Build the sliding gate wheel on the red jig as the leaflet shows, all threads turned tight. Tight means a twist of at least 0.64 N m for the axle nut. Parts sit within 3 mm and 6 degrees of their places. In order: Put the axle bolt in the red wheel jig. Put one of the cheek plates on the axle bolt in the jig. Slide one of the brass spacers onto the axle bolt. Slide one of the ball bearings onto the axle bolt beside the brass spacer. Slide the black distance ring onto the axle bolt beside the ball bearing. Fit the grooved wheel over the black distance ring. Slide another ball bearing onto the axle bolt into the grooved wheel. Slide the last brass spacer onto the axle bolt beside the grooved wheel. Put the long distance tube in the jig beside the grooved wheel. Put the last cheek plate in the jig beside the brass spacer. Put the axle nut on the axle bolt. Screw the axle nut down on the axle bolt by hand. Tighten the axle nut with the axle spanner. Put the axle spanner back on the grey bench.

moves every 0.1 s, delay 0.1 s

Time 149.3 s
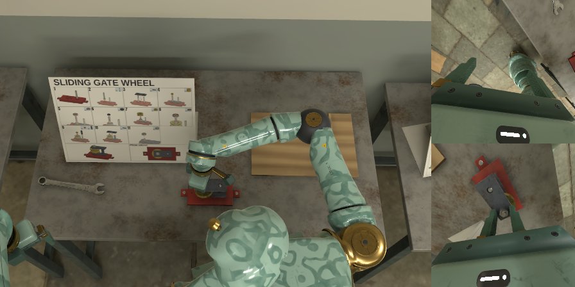C564 R490832378500600500478500402027e561766393 L390779314500600499584500554110e421715249

R500499499500446500500
R501499499500446500500
R500499500501447500500
R500499500500447500500
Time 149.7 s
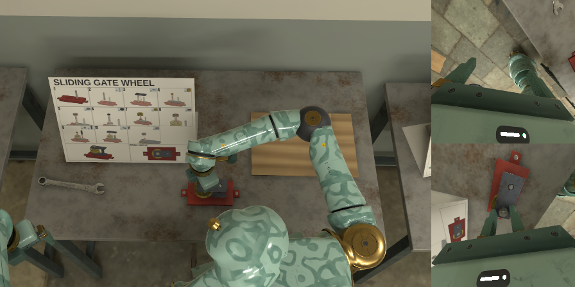C564 R490831378500600500564500423027e559761393 L390779314500600499584500554110e421715249

R500499500500447500500
R500500500500446500500
R501500500500446500500
R500499500500446500500
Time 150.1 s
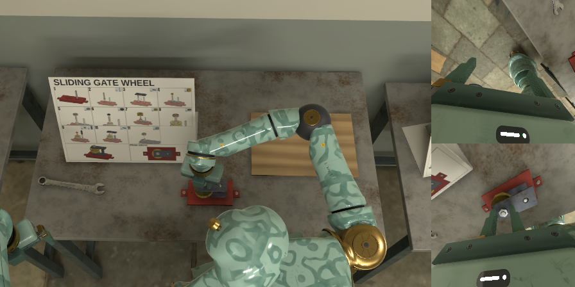C564 R490832378500600500599500483027e559758392 L390779314500600499584500554110e421715249

R500499499500447500500
R500499499500447500500
R501500500501454500500
R500500500500465500500
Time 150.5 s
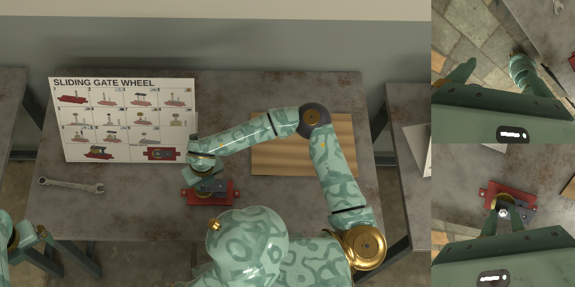C564 R490831378500600500577500563027e558754391 L390779314500600499584500554110e421715249

R500499500500481500500
R500499500
hold
R500500499500500500485
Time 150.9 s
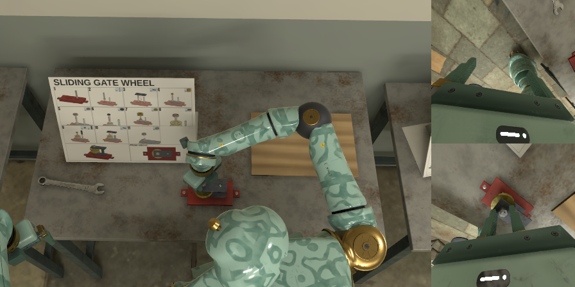C564 R490831378500600500566500576027e558754391 L390779314500600499584500554110e421715249

hold
R500499500
hold
hold
hold
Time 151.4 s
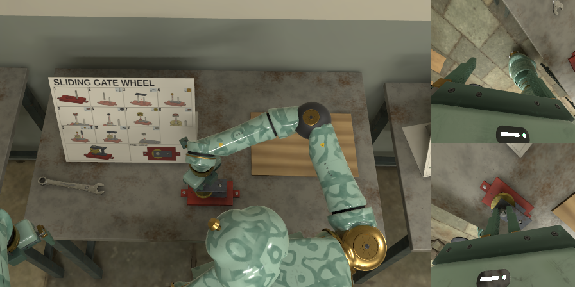C564 R490831378500600500565500576016e558754391 L390779314500600499584500554110e421715249

R501499500500514500500
R501499500500529500500
R501500500500541500500
R501500500500549500500e501508502
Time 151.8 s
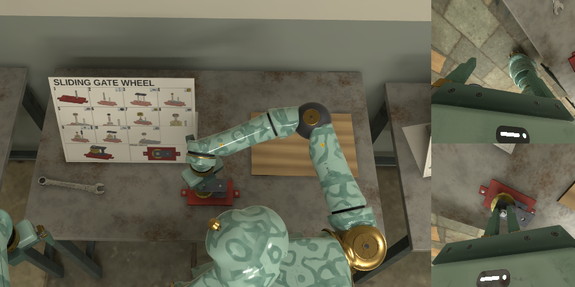C564 R490831378500600500584500554016e558754391 L390779314500600499584500554110e421715249

R500500500500552500500
R500500500500553500500
R500500499500553500500
R500500499500553501500
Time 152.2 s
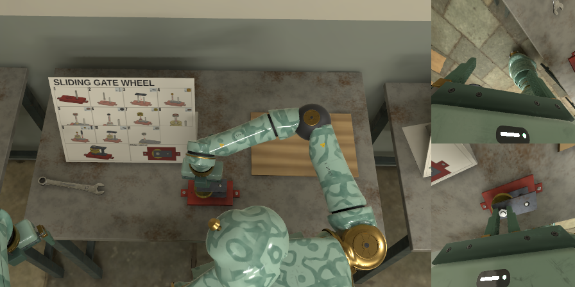C564 R490831378501600500595499469016e559758392 L390779314500600499584500554110e421715249

R500500500500553501500
R501500500500554500500
R500500500500554500500e502511502
R500500500500554500500
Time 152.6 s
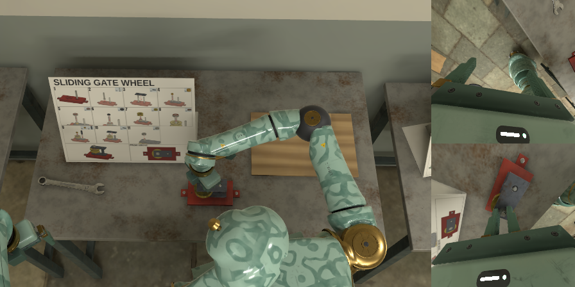C564 R490831378501600500544500410016e560762393 L390779314500600499584500554110e421715249

R500500500500554501500
R500500500500553501500
R500500500500553500500
R500500500500553500500
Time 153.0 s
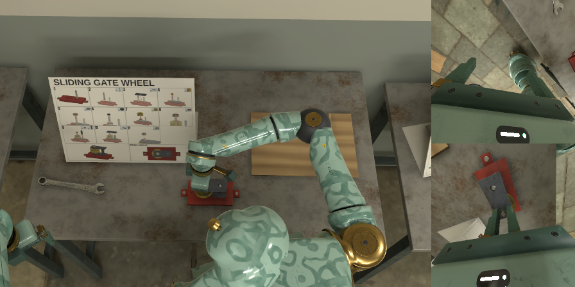C564 R490831378500600500475500403016e560765393 L390779314500600499584500554110e421715249

R500500500500553500500e502514501
R501500500500552500500
R501500500500545500500
R500500500500535500500
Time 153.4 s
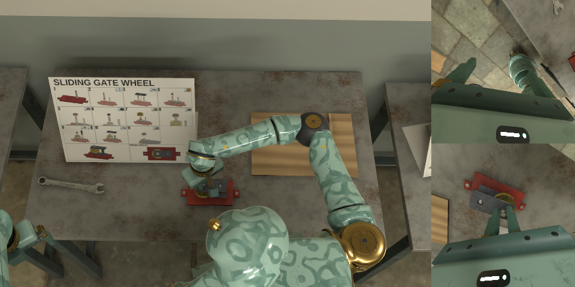C564 R490831378500600500414500449016e561770394 L390779314500600499584500554110e421715249

R500500500500527500500
R500500500500522500500
R500500500500519500500
R500500500501518500500
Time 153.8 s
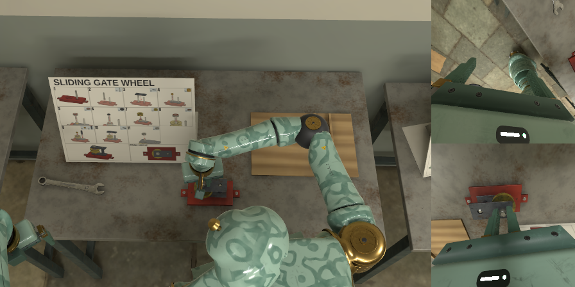C564 R490831378500600499401500487016e561773394 L390779314500600499584500554110e421715249

R501500500501518500500
R501500500500519500500
R501500500500519500500
R500500500500519500500
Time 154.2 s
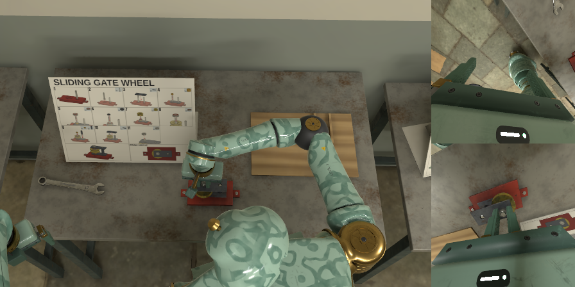C564 R490831378500600500401500515016e561775394 L390779314500600499584500554110e421715249

R500500500500518500500
R501500500500518500500
R501500500500519500500
R501500500500519500500
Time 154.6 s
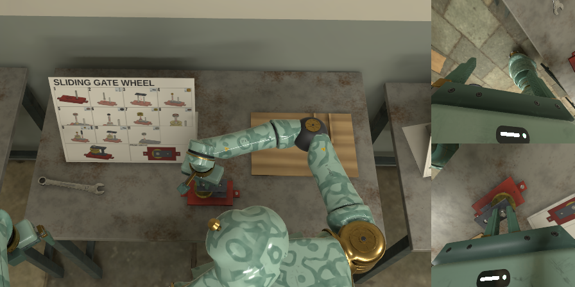C564 R490831378500600499411500545016e561778393 L390779314500600499584500554110e421715249

R500500500501518500500
R500500500501518500500
R501500501500519500500
R501500501500519500500
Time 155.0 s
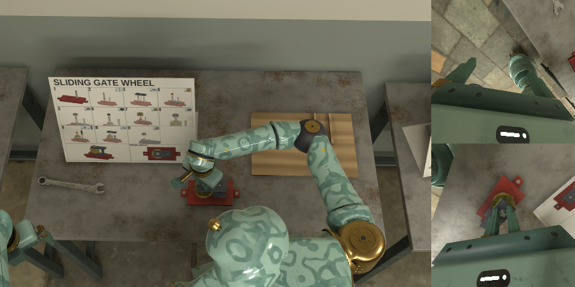C564 R490831378500600500424500565016e561779393 L390779314500600499584500554110e421715249

R500500500500495500500
hold
hold
hold
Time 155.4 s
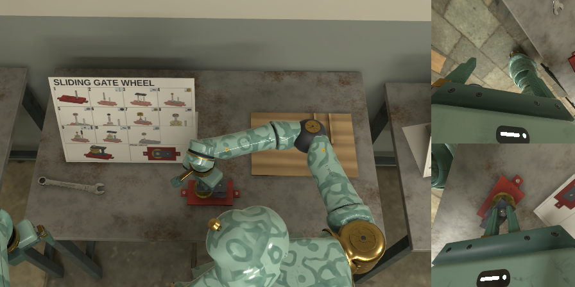C564 R490831378500600500424500565016e561779393 L390779314500600499584500554110e421715249

hold
R500500499500500500514 L501503505500499500496e493505502
R500499499 L502507513500497500486e485510506
R500494500 L502513525500494500500e476515514
R500486500 L503519536500491500485e471517525
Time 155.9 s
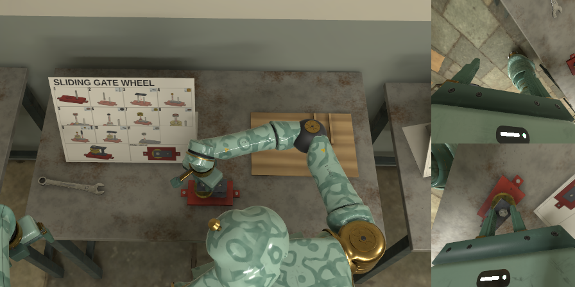C564 R490831378500600500424500565030e561779393 L390781318500600499582500557096e418717250

R502474500 L505525547500487500500e476510539
R506464501500500500510 L506529554501483500485e483504551
R521460504 L507531558501481500500e485507555
R537462508500500500512 L507531559502480501484e486513556
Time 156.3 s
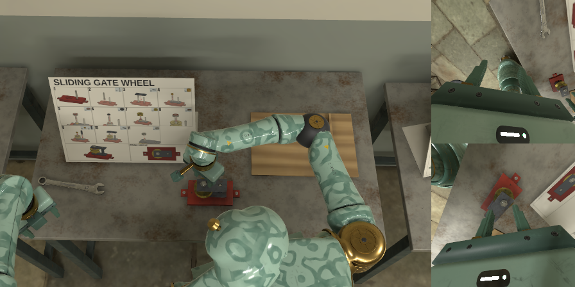C564 R494817379500600500424500565040e564770395 L392794342501600498565501576066e406722274

R550473511 L507531559502479501500e488519555
R558484512500500500513 L507530559502479500494e490525555
R561490513 L507532558502480500500e494529554
R562490513499500499505 L507535556502480501500e497534552
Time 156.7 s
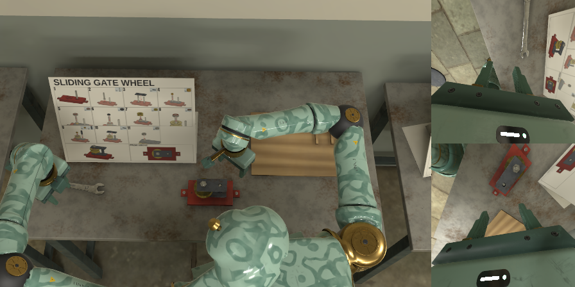C564 R517808385499600501424499565065e588765396 L394808367500600498539501592044e402732299

R562490513 L506543547502482500500e498538544
R562490513 L504550536502485500500e499539536
R561490512 L503552521501490500500e498537525
R558490511 L502548509501495501500
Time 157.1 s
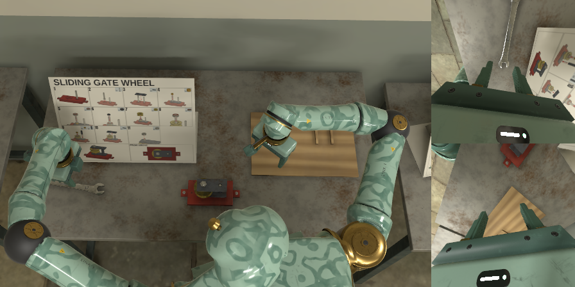C564 R543804391499600500424500565070e615763388 L396828382500600498518502598044e402748316

R553491510 L500540503502498501500
R546493509 L500532501
R537495508 L500522500
R529496506 L500512500
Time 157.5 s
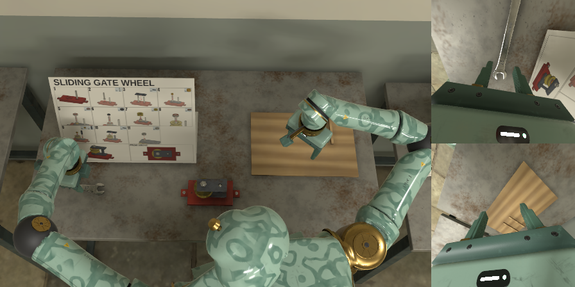C564 R563801395500600500424500565070e631762377 L396842383500600499516501599044e402755319

R520497504501500500500 L500505500
R512498502
R506499501
hold
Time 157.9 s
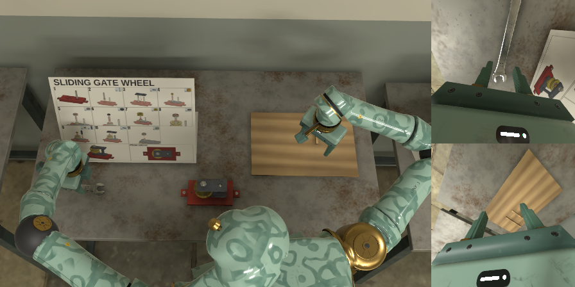C564 R568800397499600500424499565070e635762373 L396844383500600500516500599044e402756319

hold
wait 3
L499502498500499500500
L498506498
L497511498500499500500
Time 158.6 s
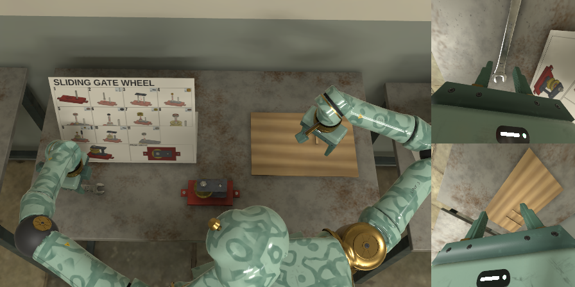C564 R569800397500600500424500565070e636762373 L396845383500600500515500599044e402756319

L498513498
L499510499
L500506499
hold
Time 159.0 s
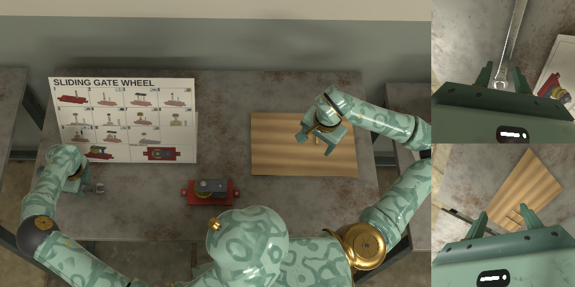C564 R569800397500600500424500565070e636762373 L395849382500600500515501599044e402758320

hold
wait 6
L500501499
L500502499
L500502499
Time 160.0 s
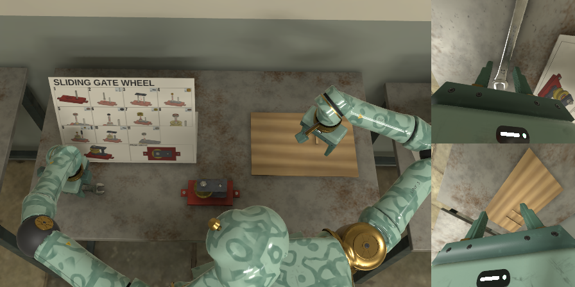C564 R569800397500600500424500565070e636762373 L395850382500600500515500599044e402759320

L500501500
L501502500
L501502500
L500502499
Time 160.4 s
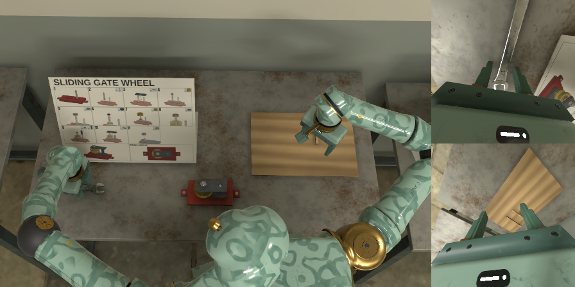C564 R569800397500600501424499565070e636762373 L395851382499600500515500599044e402759320

L500500500
hold
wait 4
L500499499
L500498499500499500460
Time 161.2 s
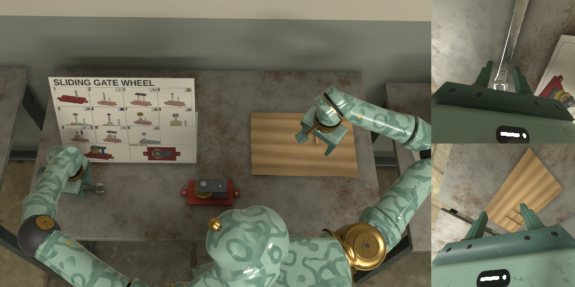C564 R569800397500600500424500565070e636762373 L395851382500600500515500599044e402759320

L500498500500500500460
L501499500500500500468
hold
hold
hold
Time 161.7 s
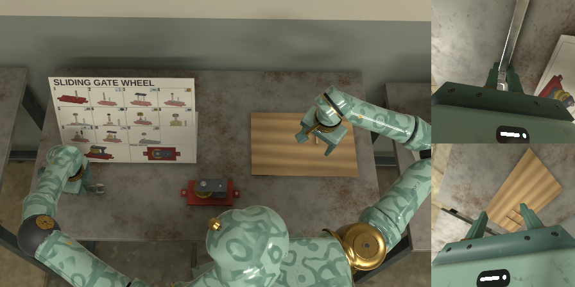C564 R569800397500600500424500565070e636762373 L395850382499600499514501599019e402759320

L500494499
L500487499
L500474500
L501464499
L503456498500501500500
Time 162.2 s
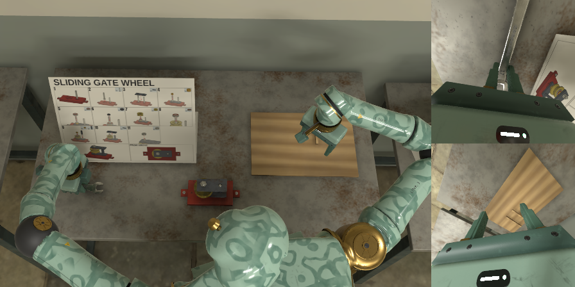C564 R569800397500600500424500565070e636762373 L395845382500600500514500599019e401756319

L507454495500503500500
L513461493500512500500
L519470490500522500500
L522480489499527500500e496494488
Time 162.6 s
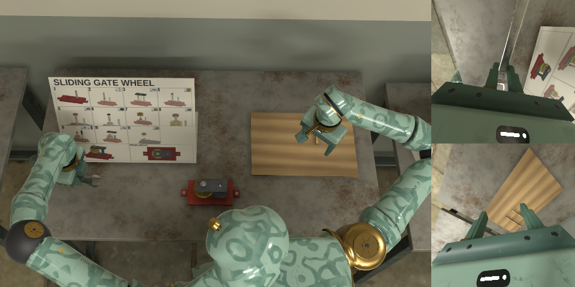C564 R569800397500600500424500565070e636762373 L399826380500600501526500596019e401744311

L523488489499528500500
L523493489500528500500
L522496489500528500500
L521498489500527500500
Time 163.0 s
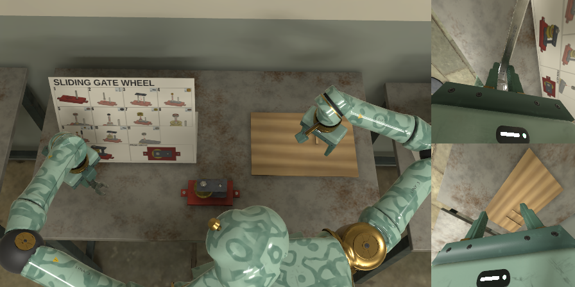C564 R569800397500600500424500565070e636762373 L409821376500600500563500577019e399744307

L521499489500527500500
L520499489500527500500
L520499490499527500500e497505497
L520499490499527500500
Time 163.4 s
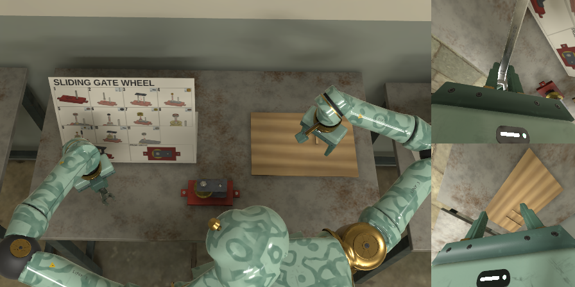C564 R569800397500600500424500565070e636762373 L417821372500600500587500550019e398744305

L520500490500527500500
L521499489500527500500
L522499488500527500500
L523500488500527500500e498505500
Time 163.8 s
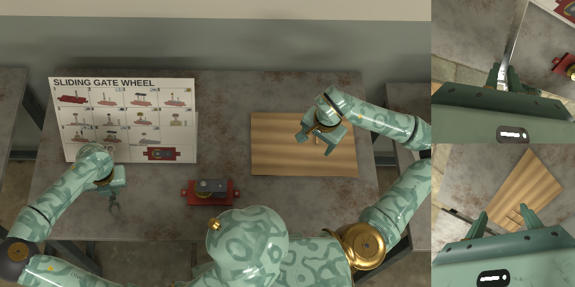C564 R569800397500600500424499565070e636762373 L427821367500600500600500506019e398745304

L524500488500527499500
L523499489500524499500
L522499489500520500500
L517500491500514500500
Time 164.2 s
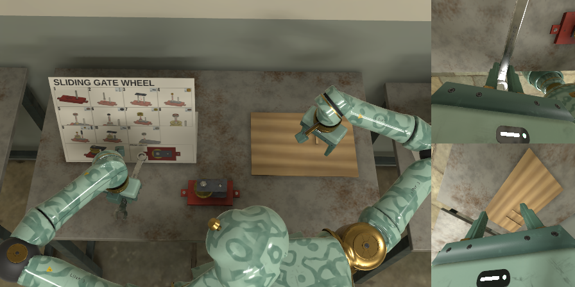C564 R569800397500600500424500565070e636762373 L437821362500600500595500468019e398746305

L510500494500508500500
L505499497
hold
hold
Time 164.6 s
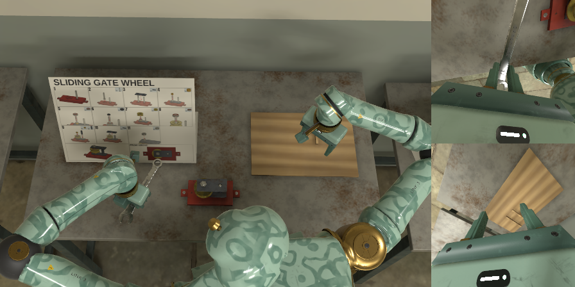C564 R569800397500600500424500565070e636762373 L441821360500600500591500458019e398746306

hold
B500500499
B499498492
B498495478
B497492463
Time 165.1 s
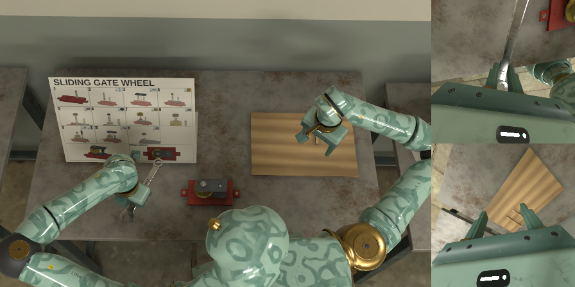C564 R570800396500600500424500565070e637762372 L442821361500600500590500457019e399746307

B496489450
L501499500 B495487440
B495486433
B494485429
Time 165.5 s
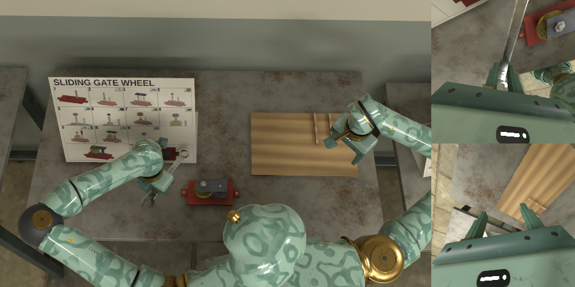C564 R595800388500600500436500577070e659762349 L463821375500600500582500443019e413746332

B494485429
B494486434
B495488443
B496490453
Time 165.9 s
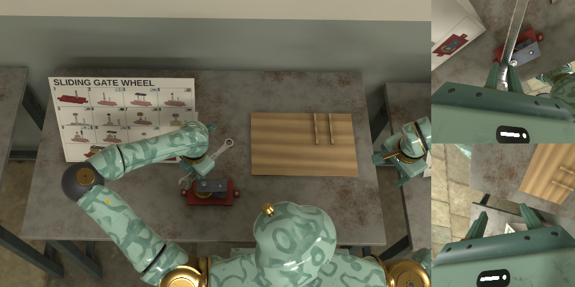C564 R620800374500600501451499587070e674762328 L487821385500600500570500429019e428746349

B498493467
B499496482
hold
hold
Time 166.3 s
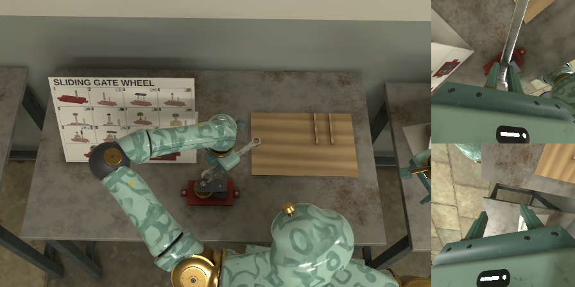C564 R633800364500600501461499592070e682762312 L502821389500600500562500422019e440746360

hold
hold
L500500499
L498505499
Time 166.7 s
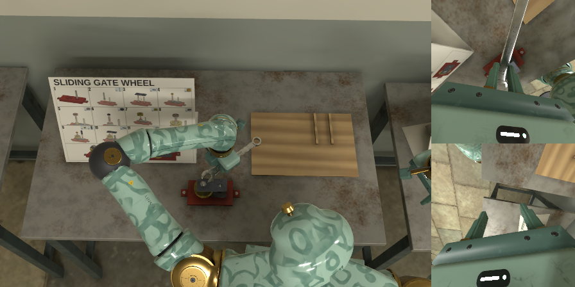C564 R633800364500600501461500592070e682762312 L502821389500600500562500422019e439746360

L496511500
L496513500
L496510499
L498505499
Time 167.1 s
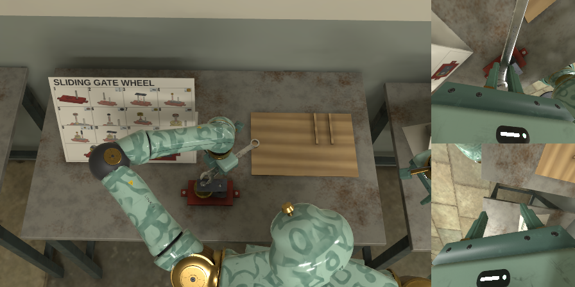C564 R632800364500600501461500592070e682762313 L501826389500600500562500422019e438748360

hold
hold
hold
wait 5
L502501504500499500500
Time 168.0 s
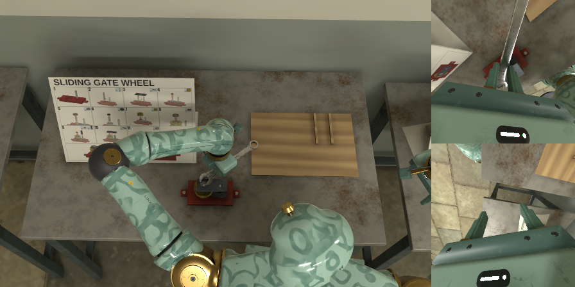C564 R632800364500600501461500592070e682762313 L500827389500600500562500422019e438748360

L504503508
L505507508
L503511505
L500509500e502501502
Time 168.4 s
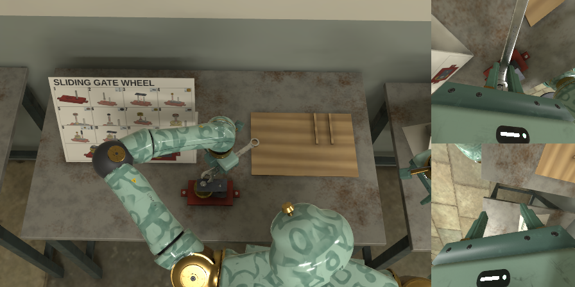C564 R632800364500600501461500592070e682762313 L502829392500600500563500422019e441750363

L497504497e499496498
L498501497e499496498
hold
hold
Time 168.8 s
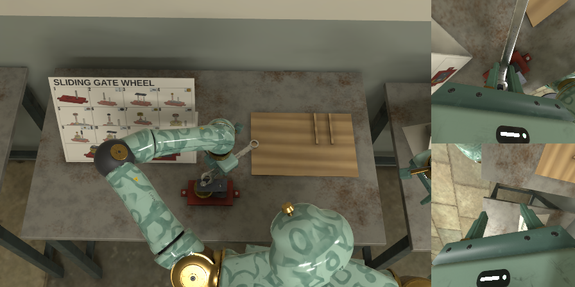C564 R632800364500600501461499592070e682762313 L501831391500600500563500422019e441748362

L500499499
hold
L498499498
L497499496
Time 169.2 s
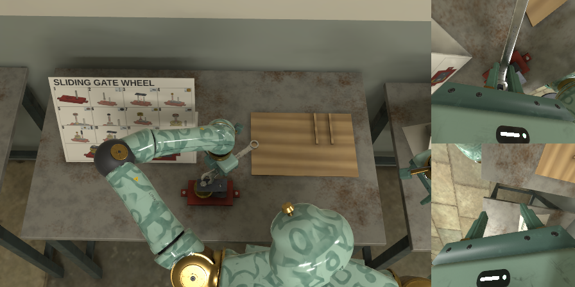C564 R632800364500600501461500592070e682762313 L501831391500600500563500422019e441748362

L497499496
L497499496
L498499496
L498499496
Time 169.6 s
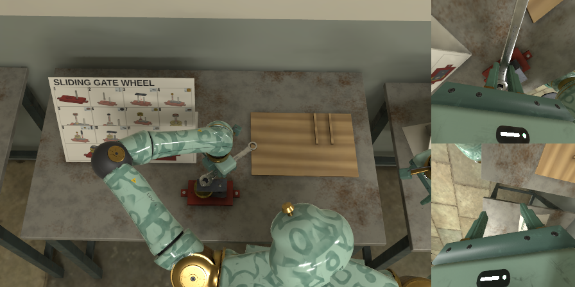C564 R632800364500600501461500592070e682762313 L500831389500600500563500422019e440748361

L497499496
L497499496
hold
L499500499500499500500
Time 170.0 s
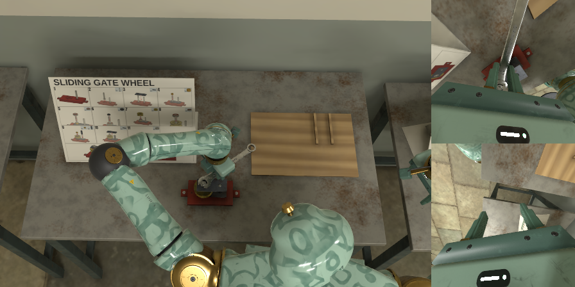C564 R632800364500600501461500592070e682762313 L499831388500600500563500422019e438748360

hold
L500499499
hold
L501499499500503500500
L502499498500506500500
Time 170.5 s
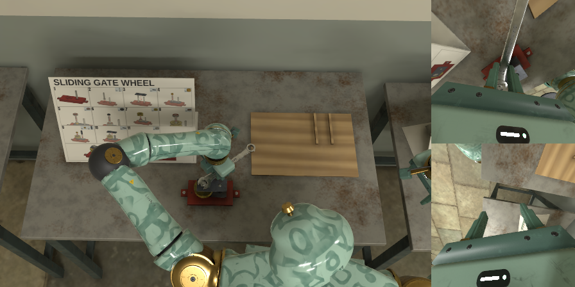C564 R632800364500600501461500592070e682762313 L499831388500600500563500422019e439748360

L502499497501508500500
L502499496501509499500
L502499496500509499500
L502500495500510500500
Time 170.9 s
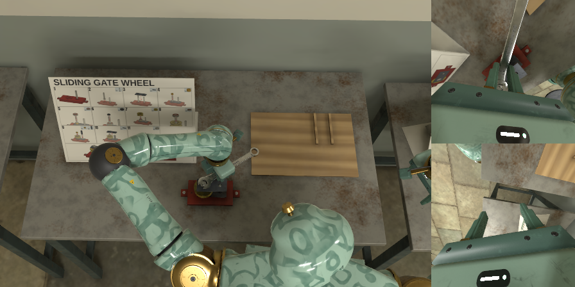C564 R632800364500600501461500592070e682762313 L500831387500600501555500416019e438749360

L503500495500511500500
L503500495499511500500
L502499494499511500500
L502499494500511500500
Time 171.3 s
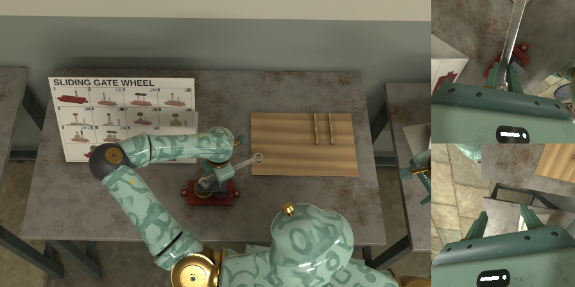C564 R632800364500600501461500592070e682762313 L501831386500600501543500410019e439749360

L502499494500512500500e502497500
L502500494499511500500e503497501
L501500495499509500500e501498500
L500499496499507500500
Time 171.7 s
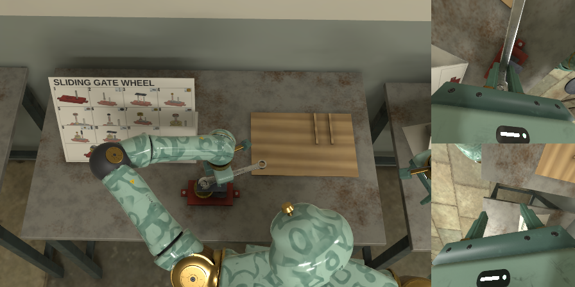C564 R632800364500600500461500592070e682762313 L502831384500600501529501404019e439748360

L500499496499506500500
L500499496500506500500
L500499496500506500500
L500500496499506501500
